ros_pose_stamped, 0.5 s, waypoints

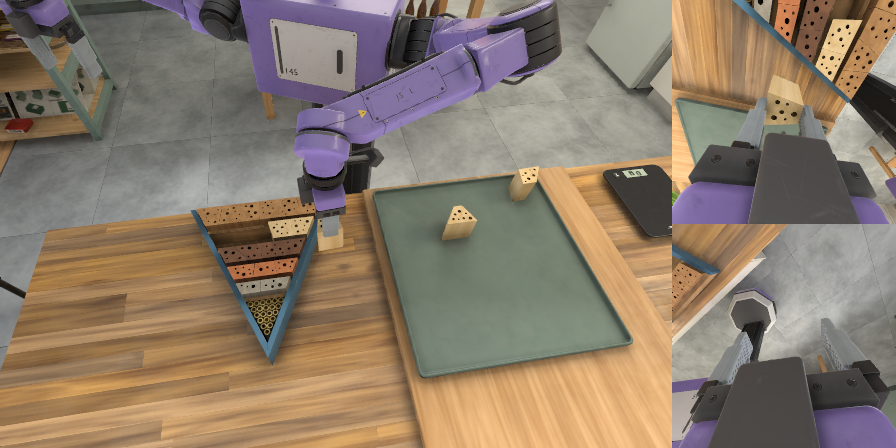R 388 -413 352, 0 0 -100, 0 -100 0, 94. L 489 148 200, -1 1 -100, -87 -49 0, 45. Base. Camera 875 287 787, -53 -17 -83, -30 95 0
right_pose: {position: {x: 0.3880, y: -0.4127, z: 0.3519}, orientation: {x: 1.000, y: 0.001, z: 0.001, w: 0.001}}
right_gripper: {position: 0.0940}
left_pose: {position: {x: 0.4891, y: 0.1479, z: 0.1999}, orientation: {x: -0.863, y: 0.505, z: 0.006, w: 0.001}}
left_gripper: {position: 0.0450}
base: {forward: 0.0000, left: 0.0000, turn_left: 0.000}

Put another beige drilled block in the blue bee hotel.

right_pose: {position: {x: 0.3879, y: -0.4131, z: 0.3517}, orientation: {x: 1.000, y: 0.001, z: 0.001, w: 0.000}}
left_pose: {position: {x: 0.4985, y: 0.0184, z: 0.1931}, orientation: {x: -0.850, y: 0.526, z: 0.001, w: 0.000}}
left_gripper: {position: 0.0351}
base: {forward: 0.0000, left: -0.0001, turn_left: 0.000}
